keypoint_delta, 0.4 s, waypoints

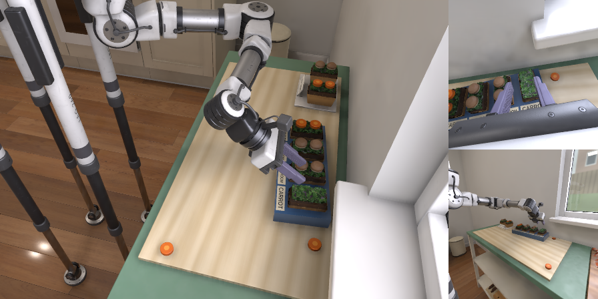R 166 595 523, 75 65 -14, -19 0 -98, 42. Base. Camera 1545, 0 71 70, 100 0 0

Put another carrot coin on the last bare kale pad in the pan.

R474526431493507496489507497 B500500500
